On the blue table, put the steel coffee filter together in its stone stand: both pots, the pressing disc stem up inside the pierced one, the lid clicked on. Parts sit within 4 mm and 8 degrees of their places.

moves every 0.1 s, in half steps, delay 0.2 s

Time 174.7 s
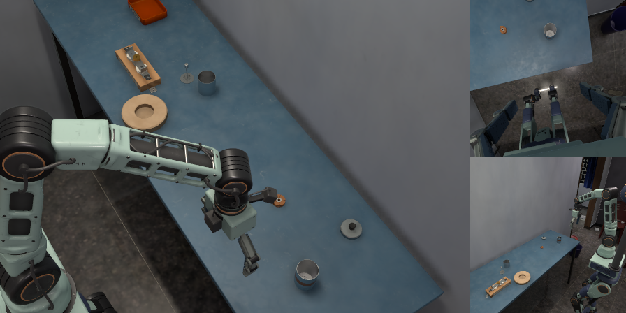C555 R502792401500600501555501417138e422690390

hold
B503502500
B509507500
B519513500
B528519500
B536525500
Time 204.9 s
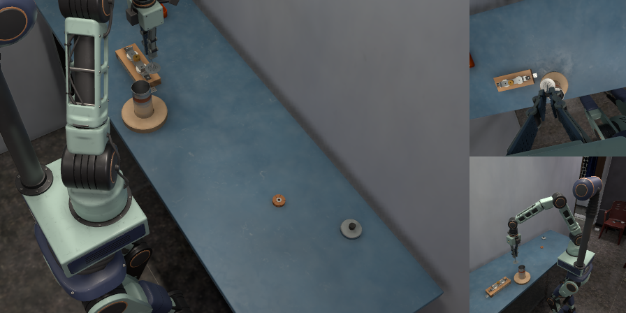C555 R445811563500600501556500417011e430699487

R487528485e489502504
R496520494
R498512499
R500506500
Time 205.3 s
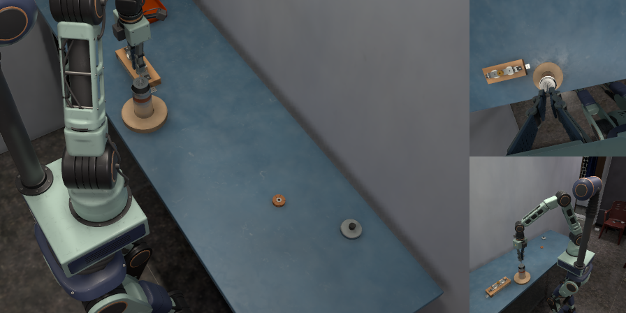C555 R438816554500600500556500417011e427697483

R500502500
hold
hold
R500512500
R500524500
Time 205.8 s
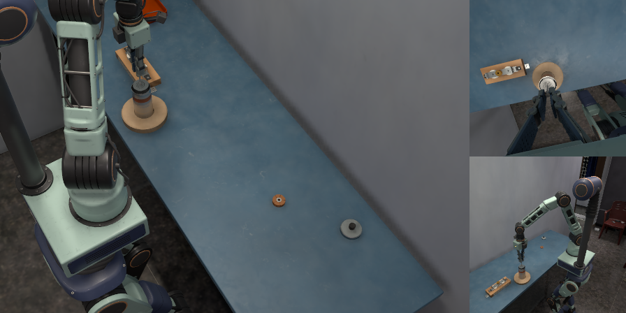C555 R438817554500600500556500417011e427698483

R498534499
R498538499
R500540500
R502540501
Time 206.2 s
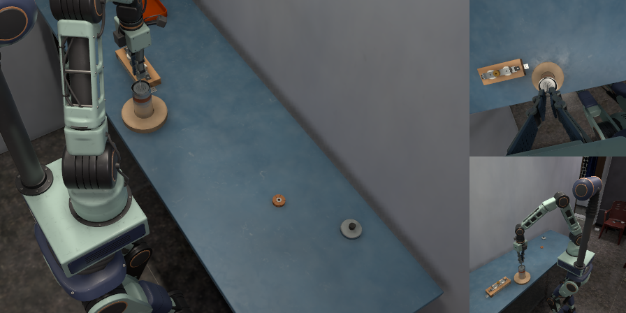C555 R438822554500600500556500417011e427699486

R501540498
R501538498
R500530500
R500522500
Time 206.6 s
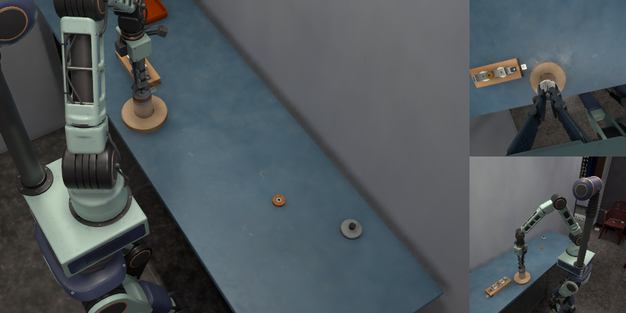C555 R438831554500600500556500417011e427702491

R500516500
R500512500
R500508500
R498506499
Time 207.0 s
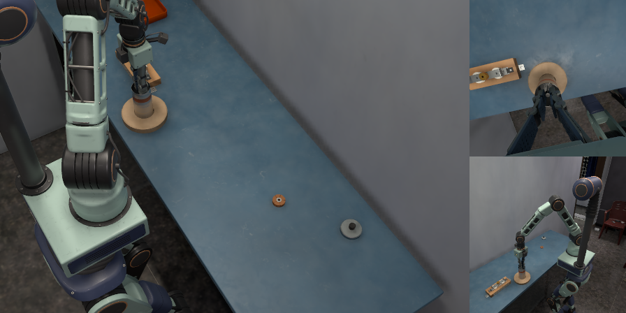C555 R438836554500600500556500417011e427704494

hold
hold
R500504500500500500510
R500502500500500500506
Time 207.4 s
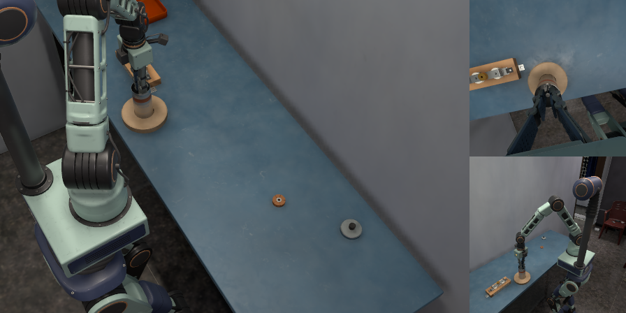C555 R438837554500600500555500417011e428704494

hold
hold
hold
hold
hold
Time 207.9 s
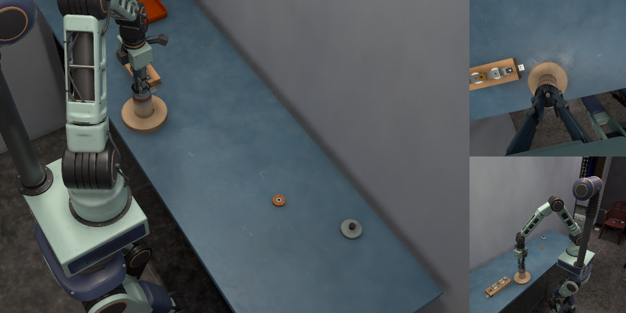C555 R438837554500600500556500417017e428705494

R500478500
R501460498
R510454493
R525458485
R551466466
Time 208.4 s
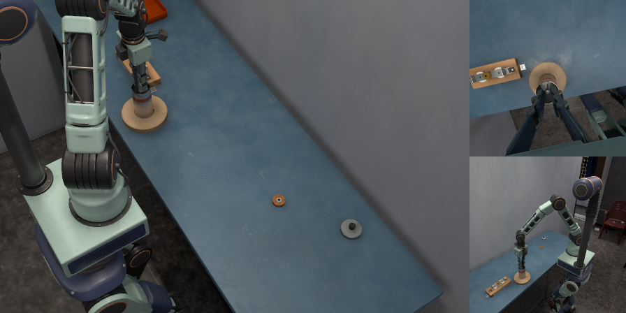C555 R438832554500600500556500417017e427703492

R574476450
R588482439
R590488438500500500523
R590492438
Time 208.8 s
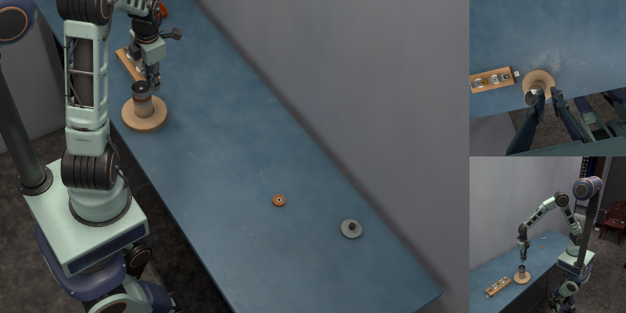C555 R451825546500600500555500417017e431698484

R590496438
R593498437498500499500
R591498436
R590500438
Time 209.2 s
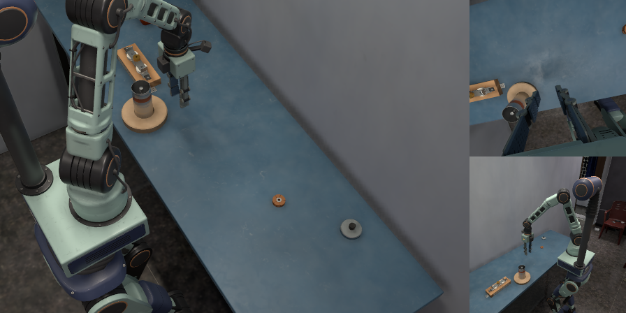C555 R471824533500600501556501417040e438695476

R593502437
R592504439
R590504438
R588504437
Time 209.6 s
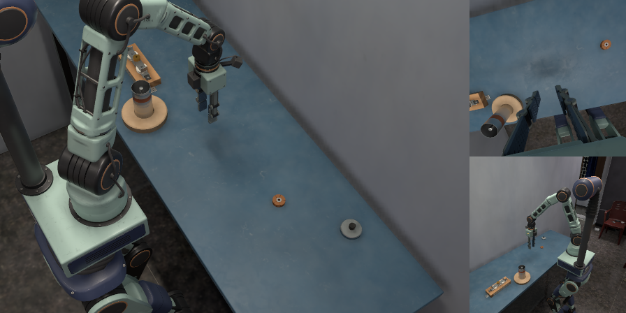C555 R491824519500600500556501417040e445695473

R591506436e539512501
R593508437e542516504
R592510439
R591510436
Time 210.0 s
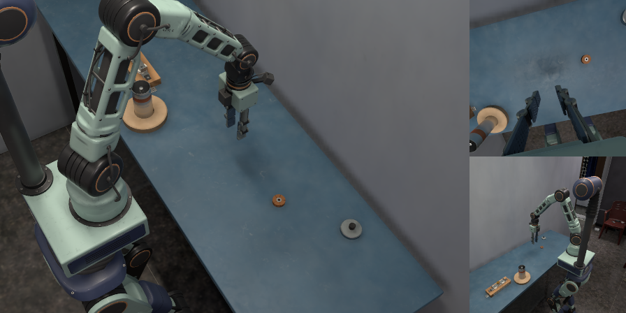C555 R511825506500600500556500417040e453697472

R590512438
R590514438
R589514440
R590516438
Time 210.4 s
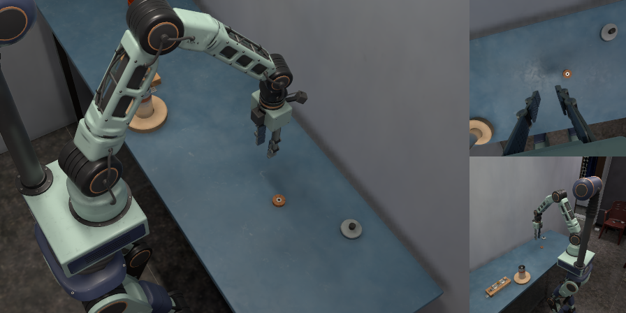C555 R531827493500600500556500417040e465702471

R588518437
R590520438
R589522440
R589526440
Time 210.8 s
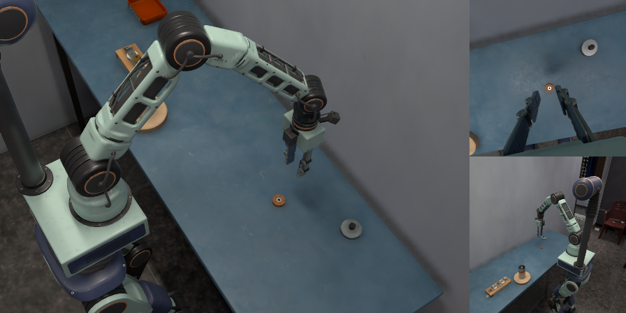C555 R551831480500600500556500417040e479709469

R587528441
R585534440500502500500
R585540440
R578548446
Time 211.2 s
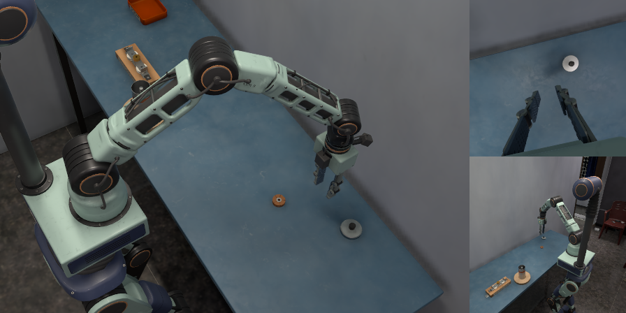C555 R570836467499600500556500417040e493721464

R568552452
R548552467
R530546483
R514532493
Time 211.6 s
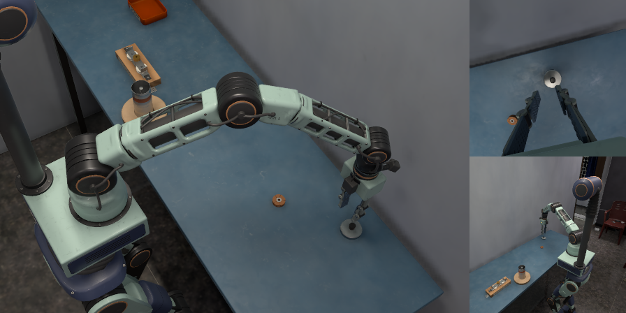C555 R586847456499600500555501417040e506739457

R505522498
R500510500
R499506502501500498500
hold
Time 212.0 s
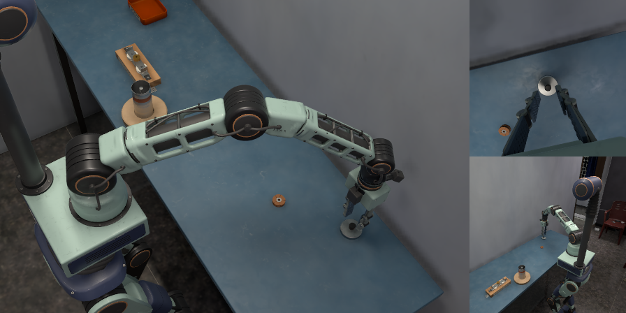C555 R589853455499600500555500417040e510747455

hold
hold
R503512499
R504524500
R502532501
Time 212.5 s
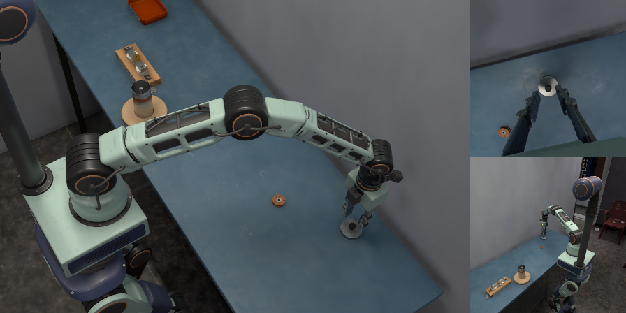C555 R589854455500600500555500417040e510747455

R502530501
R502524501
R500518500500500500471
R500508500
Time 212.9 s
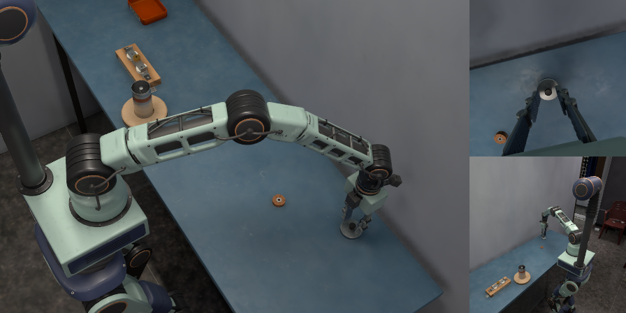C555 R590859455500600500555500417040e511751455

hold
R500502500
hold
hold
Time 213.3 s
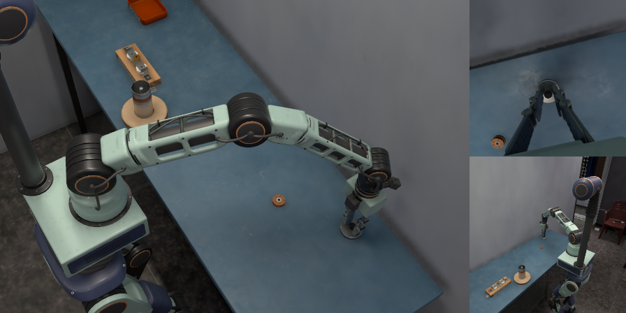C555 R590862455500600500555500417018e512753455

hold
hold
R500482500
R495460502
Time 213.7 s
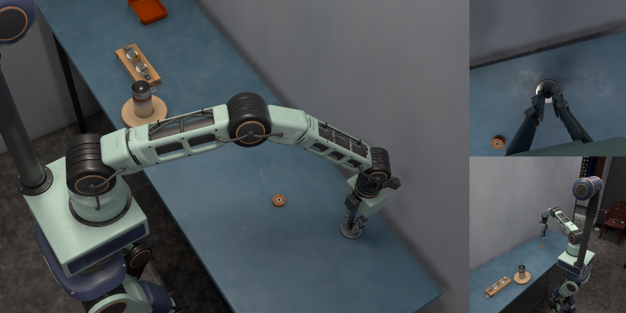C555 R590862455500600500555500417016e512753455

R480434515
R461424526e463420527
R444424540500500500500
R429434549500500500500
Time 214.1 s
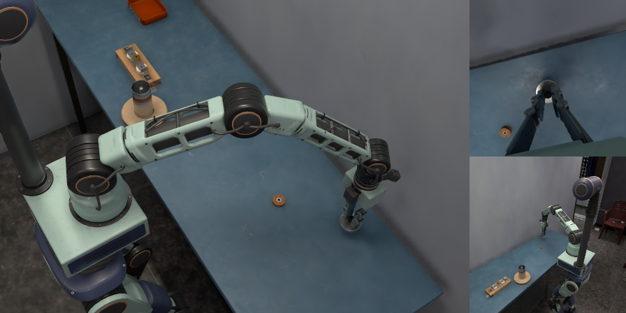C555 R587852457500600500555500417016e509746455

R423446553
R420454554500500500500
R418460555
R416464558
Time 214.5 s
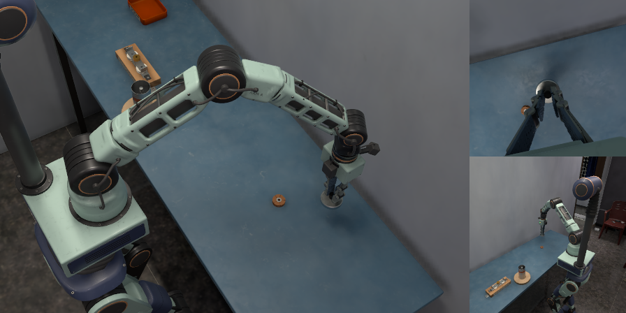C555 R571839467502600501555499417016e497726462

R416468558502498501500
R413472559
R413474559500500500500
R413476559500500500500
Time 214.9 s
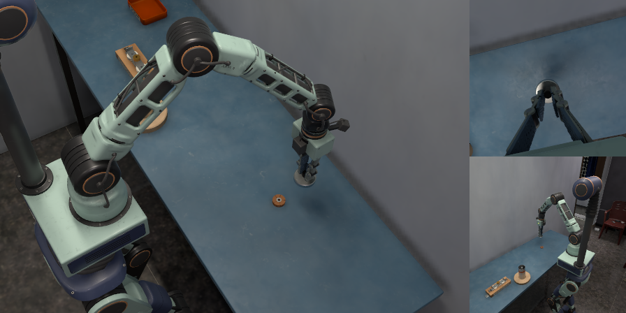C555 R553831479503600502556500417016e483712467

R413478559
R413480559502500501500
R411482560
R411484560501500498500
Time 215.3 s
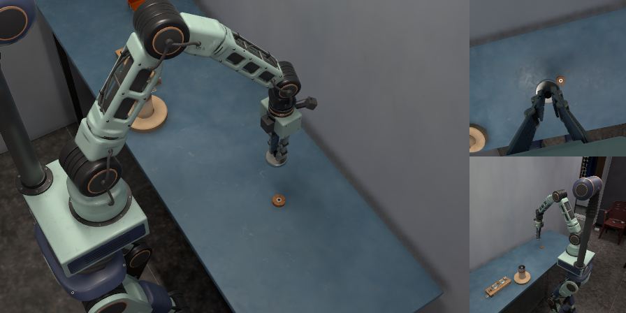C555 R533826491504600502556499417016e468702469

R411486560
R412486561502500501500
R412488561502500501500
R411488560
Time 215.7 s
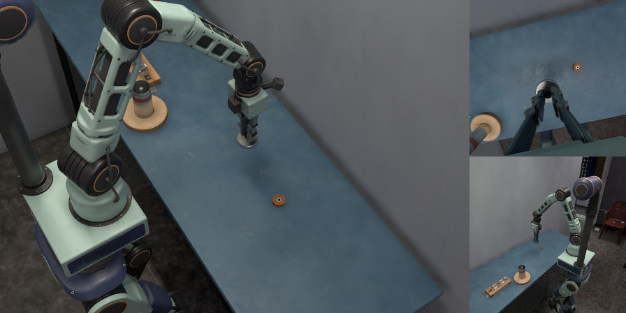C555 R514823504505600502555499417016e455696469

R411490558501500498500
R411492560
R411494560
R410494562502500501500
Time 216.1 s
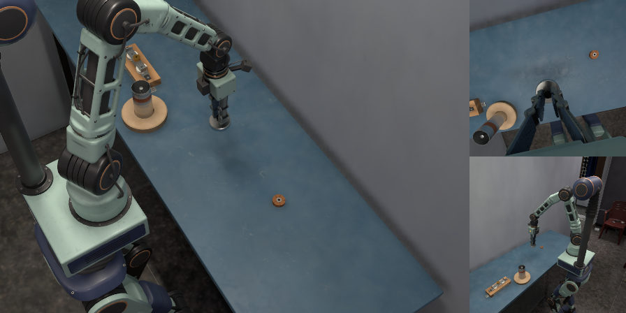C555 R494821516506600503555499417016e444693468

R411496560
R411498560503500499500
R412500561
R410500562
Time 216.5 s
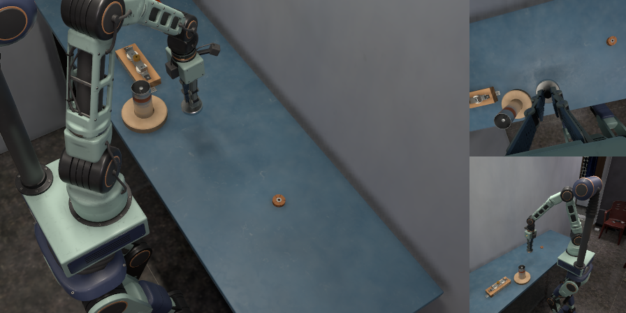C555 R474820529507600504555499417016e437692470

R411504560502498501500
R411506560503498499500
R414510557503500499500e467514533
R420514554
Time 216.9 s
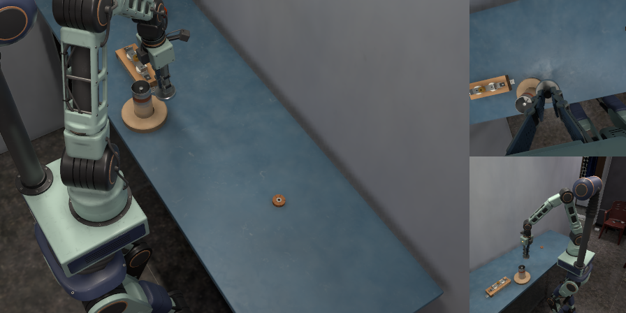C555 R455820542508600504556499417016e432693474

R436518543
R455520530
R477520516
R493516506
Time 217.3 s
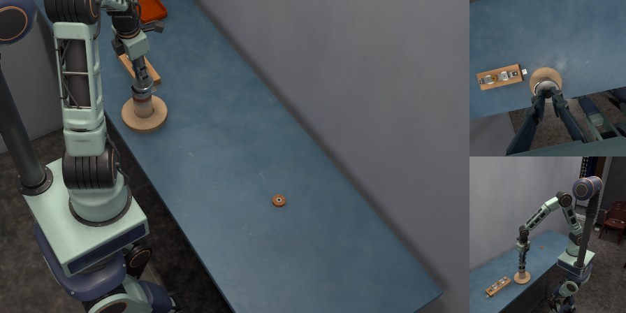C555 R439823552509600505555499417016e425697482

R499510502
R500504500501500498500
R500502500
hold
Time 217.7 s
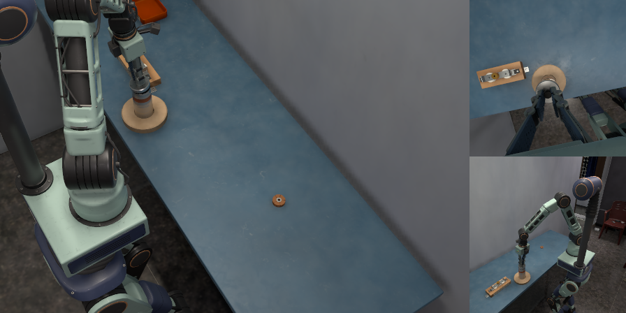C555 R437826554508600506555500417016e424698485

hold
R500502500
R501506498
R501510498
R500510500
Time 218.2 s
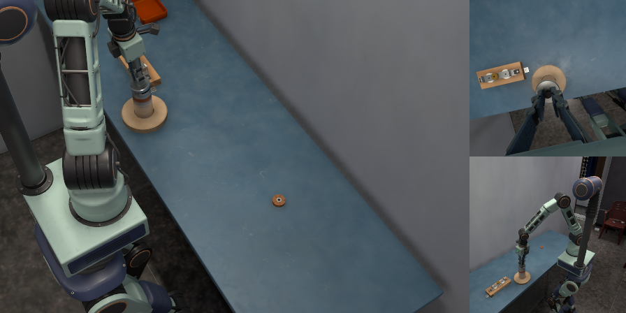C555 R437827554509599506555500417016e424699485

R500508500
R502508501
R504506502498500504500
R504506502496500509500
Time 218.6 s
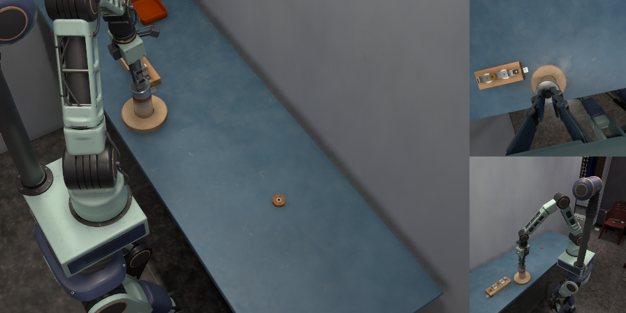C555 R437829553509599506555500417016e424699486

R504506502493500510500
R504510502492500512500
R503510503494500508500
R502512501497500505500
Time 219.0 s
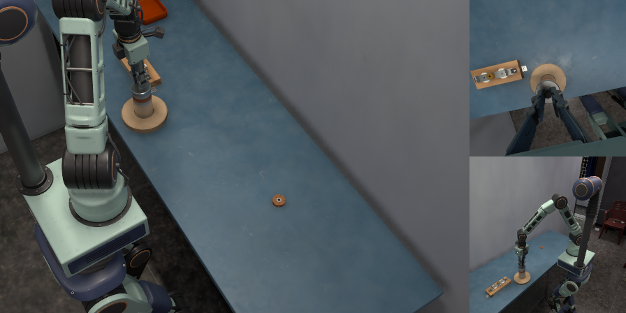C555 R438831554503600502555500417016e427701489

R500516500
R498520499
R498520499
hold
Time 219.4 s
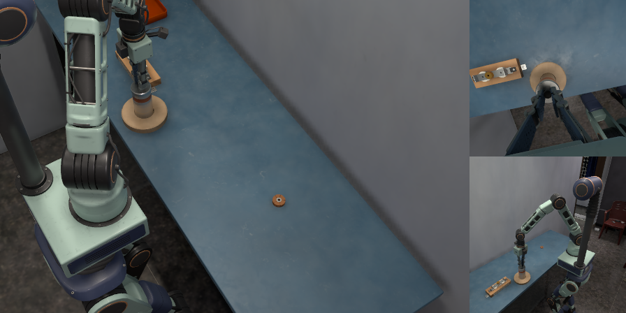C555 R438831554500600500555500417016e429702491

hold
R501510498
R501502498500500500517
hold
R498500499
hold
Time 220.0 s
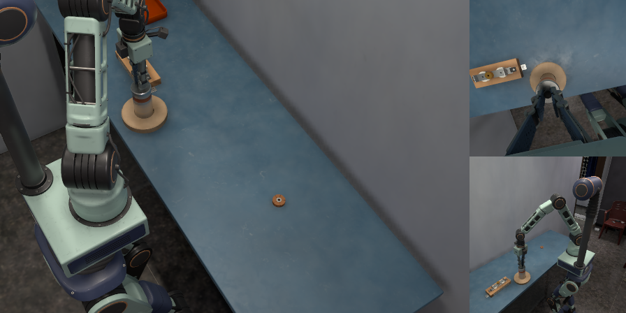C555 R438831554500600500555500417018e429702491

R500496500500500500540
R502478501500500500540
R501454498500500500540
R496430485500500500540
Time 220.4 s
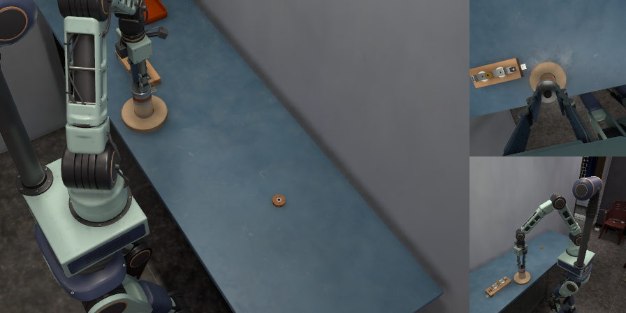C555 R438831554500600500555500417039e429702490

R493418472500500500535
R490430465
R491452463
R492474470498500499500
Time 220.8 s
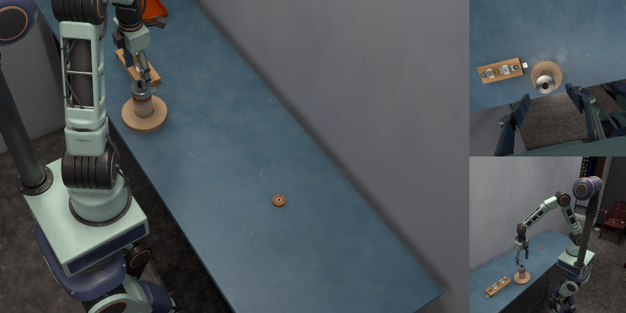C555 R437817551500600500555501417093e428696480

R495486482
R499496493
hold
hold
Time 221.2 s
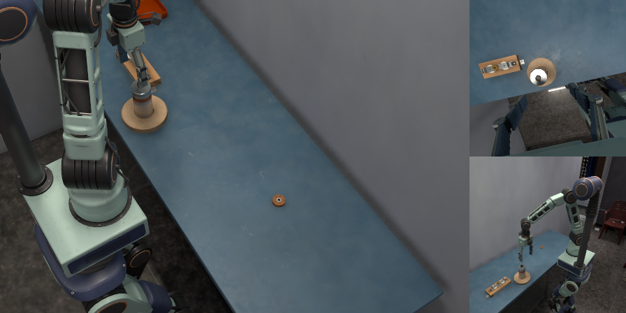C555 R436810545500600500555500417099e427692472

hold
hold
hold
hold
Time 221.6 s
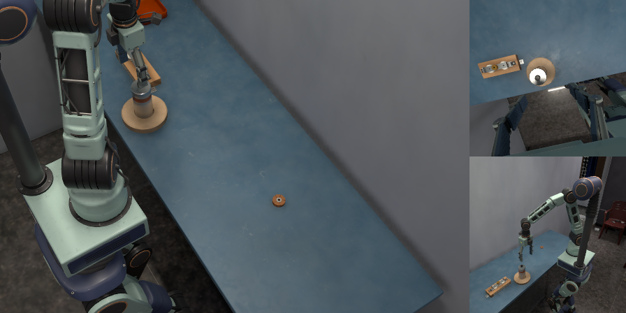C555 R436810544500600500555500417099e428692472

hold
hold
hold
hold
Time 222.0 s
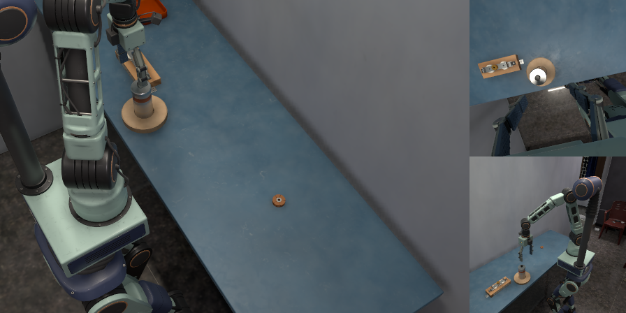C555 R436810544500600500555500417099e428692472

done
